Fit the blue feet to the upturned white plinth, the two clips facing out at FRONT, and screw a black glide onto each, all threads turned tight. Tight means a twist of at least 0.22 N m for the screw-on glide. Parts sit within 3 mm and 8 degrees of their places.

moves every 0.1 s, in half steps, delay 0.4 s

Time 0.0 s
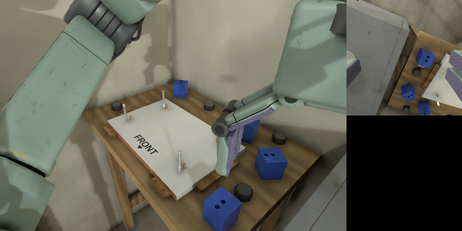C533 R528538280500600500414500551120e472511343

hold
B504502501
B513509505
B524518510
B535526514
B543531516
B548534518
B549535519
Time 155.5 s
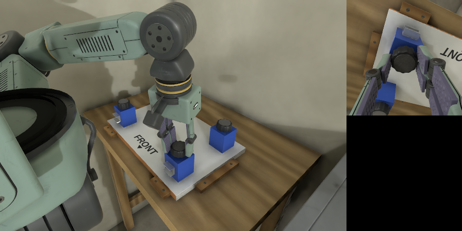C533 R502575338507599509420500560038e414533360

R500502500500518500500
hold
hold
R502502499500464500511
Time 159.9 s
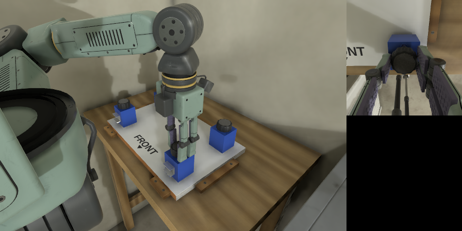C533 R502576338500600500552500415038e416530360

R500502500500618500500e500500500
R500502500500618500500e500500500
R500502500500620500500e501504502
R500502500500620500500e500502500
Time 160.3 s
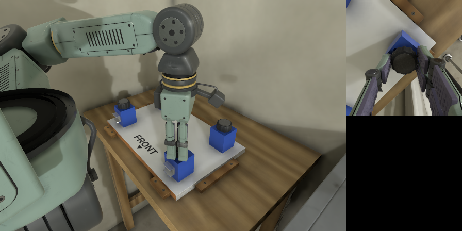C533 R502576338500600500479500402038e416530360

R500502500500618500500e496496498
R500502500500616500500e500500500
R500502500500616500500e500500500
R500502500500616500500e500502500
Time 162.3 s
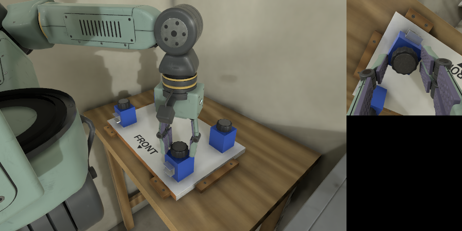C533 R502576338500600500403500524049e413518355

R500500500500382500500e499504503
R500500500500382500500e500508504
R500500500500382500500e500500500
R500500500500380500500e500494496
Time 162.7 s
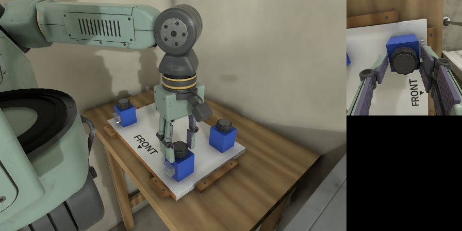C533 R502576339500600500421500439049e413517354

R500500500500378500500e500500500
R500500500500382500500e500500500
R500500500500382500500e501502502
R500500500500380500500e500500500
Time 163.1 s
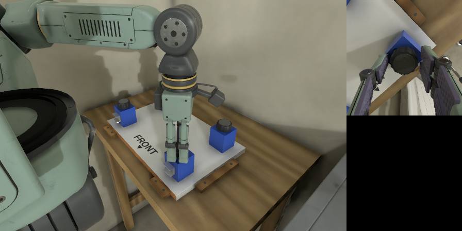C533 R502576339500600500497500400049e413517354

R500500500500380500500e501504502
R500500500500378500500e500502500
R500500500500378500500e501496497
R500500500500380500500e502496499
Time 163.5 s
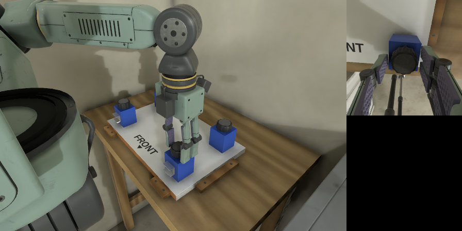C533 R502576338500600500575500434049e413517354

R500500500500382500500e500500500
R500500500500398500500e502498499
R500500500500418500500
R500500500500452500500
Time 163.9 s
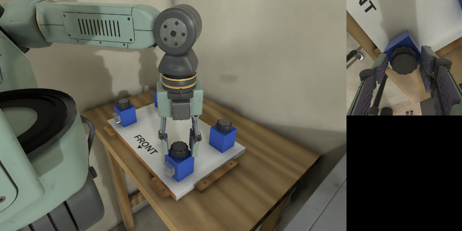C533 R502576339500600500598500518049e413517354

hold
hold
hold
R500500500500520500483
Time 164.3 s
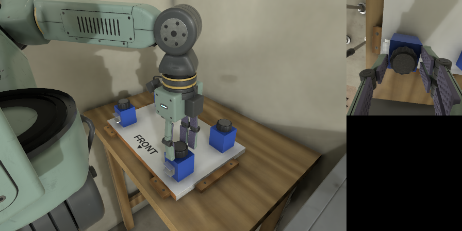C533 R502576339500600500564500577049e413515353

R500500500500542500500
R500500500500574500500e507548526
R500500500500602500500
R500500500500614500500
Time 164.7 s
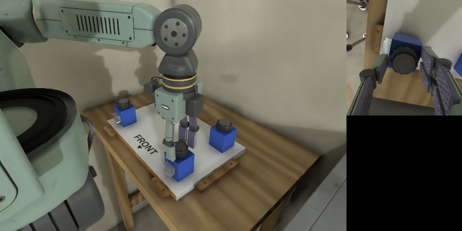C533 R502576339500600500563500578049e413514352

R500500500500618500500
R500500500500618500500e511538517
R500500500500616500490e502508503
R500500500500620500500e500500500
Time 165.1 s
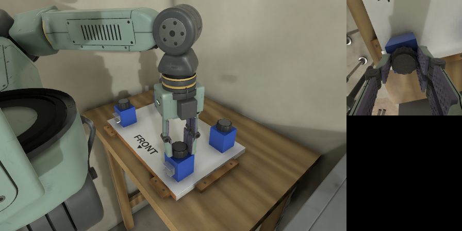C533 R502576339500600500596500528038e414523357

R500500500500618500500e500498500
R500500500500616500500e503500501
R500500500500618500500e501504502
R500500500500618500500e502498499
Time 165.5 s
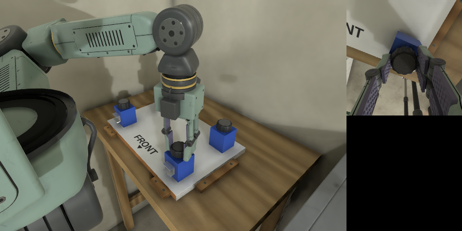C533 R502576339500600500589500454038e415531360

R500500500500616500500e498492497
R500500500500616500500e500498500
R500500500500618500500e500498500
R500500500500620500500e498502501
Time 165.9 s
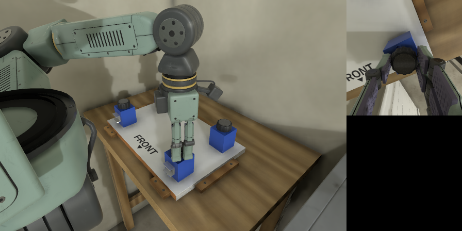C533 R502576338500600500510500401038e416531361

R500500500500618500500e502508503
R500500500500616500500e500500500
R500500500500618500500e495490496
R500500500500618500500e501504502
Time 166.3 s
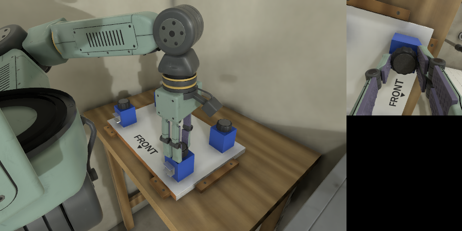C533 R502576338500600500439500421038e416530360

R500500500500616500500e501504502
R500500500500620500500e500500500
R500500500500618500500e498504501
R500500500500620500500e500502500
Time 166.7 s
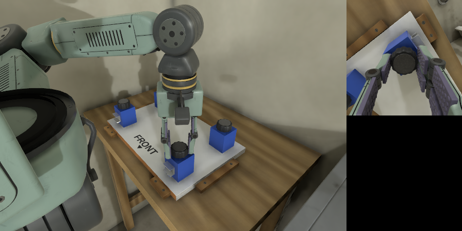C533 R502577338500600500400500506038e416530360

R500500500500612500500e502508503
R500500500500580500500
R500500500500540500511
R500500500500484500500
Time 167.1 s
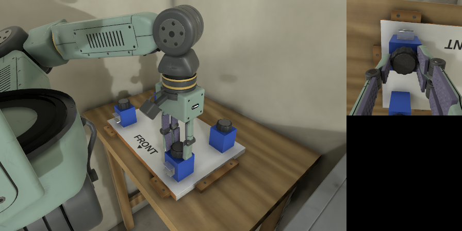C533 R502577338500600500442500581038e416531361

R500500500500436500500
R500500500500404500500e485444476
R500500500499388498500
R500500500499384498500e486432464
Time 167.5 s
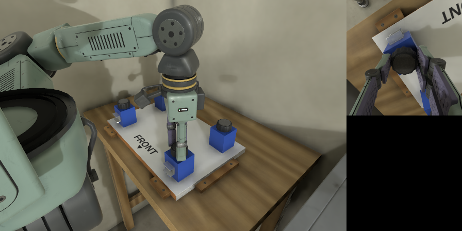C533 R502577338500600500484500599041e417534362

R500500500500380500500e491452475
R500500500500382500500e497476488
R500500500499380498500e497496495
R500500500500378500500e501502502
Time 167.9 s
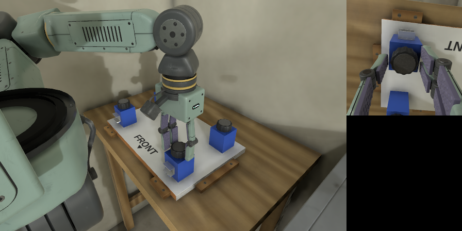C533 R502577338500600500422500563049e414524357

R500500500500382500500e502510506
R500500500500382500500e500502500
R500500500500380500500e499498498
R500500500500380500500e500502500
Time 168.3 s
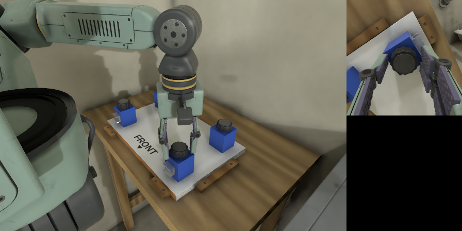C533 R502577338500600500402500479049e413517354

R500500500500380500500e500498500
R500500500500382500500e498494497
R500500500500382500500e500500500
R500500500500378500500e500502500
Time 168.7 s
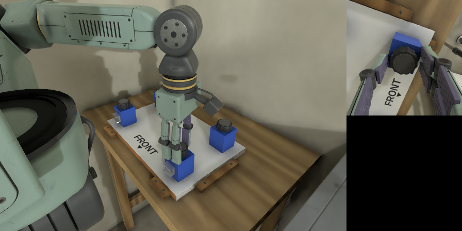C533 R502577338500600500455500411049e413517354

R500500500500380500500e501502502
R500500500500380500500e500500500
R500500500500378500500e501504502
R500500500500382500500e503502501
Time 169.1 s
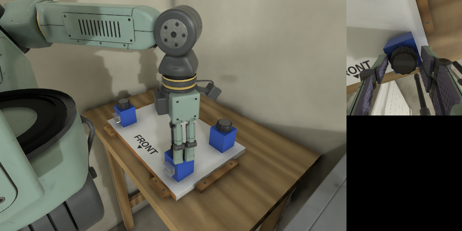C533 R502577338500600500540500409049e413517354

R500500500500382500500e501494497
R500500500500382500500e502498499
R500500500500382500500e498488494
R500500500500396500500e501494497
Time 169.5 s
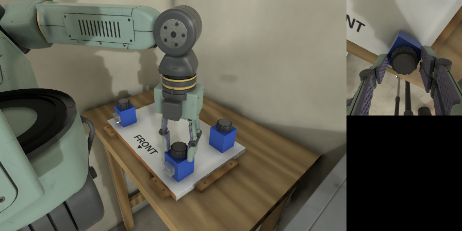C533 R502577338500600500593500464049e413517354

R500500500500420500483e500492496
R500500500500486500500
R500500500500552500500
R500500500500594500500
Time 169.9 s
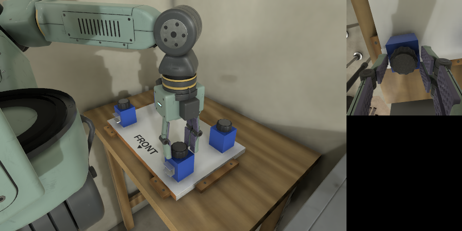C533 R502577339500600500588500548049e413516353

R500500500500612500500e514568534
R500500500500620500500
R500500500500620500491e511538517
R500500500500620500500e503510505
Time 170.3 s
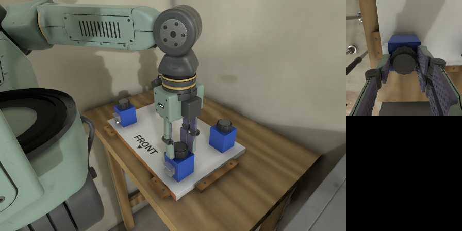C533 R502577338500600500580500560039e413518354

R500500500500618500500e502508503
R500500500500620500500e503502501
R500500500500620500500e500500500
R500500500500620500500e500500500
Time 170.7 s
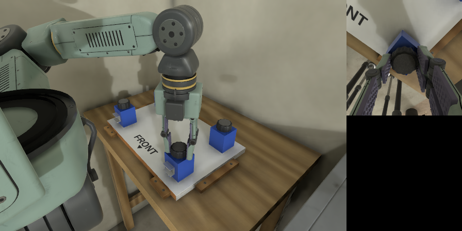C533 R502577338500600500595500468038e415530360

R500500500500620500500e499496498
R500500500500618500500e501494497
R500500500500622500500e501504502
R500500500500620500500e501504502
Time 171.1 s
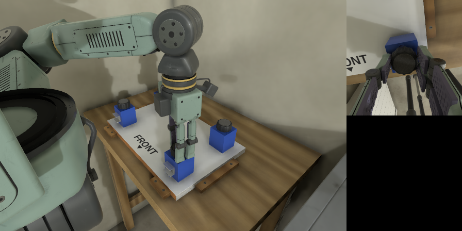C533 R502577338500600500534500406038e416531360

R500500500500618500500e501502502
R500500500500620500500e503500501
R500500500500620500500e499496498
R500500500500620500500e498492497
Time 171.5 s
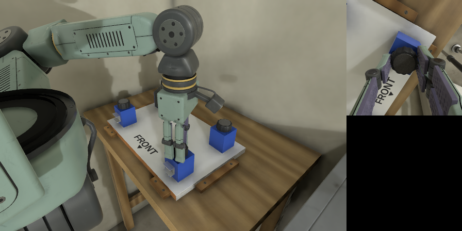C533 R502577338500600500449500414038e416531360

R500500500500618500500e501504502
R500500500500620500500e501504502
R500500500500620500500e501504502
R500500500500622500500e500500500
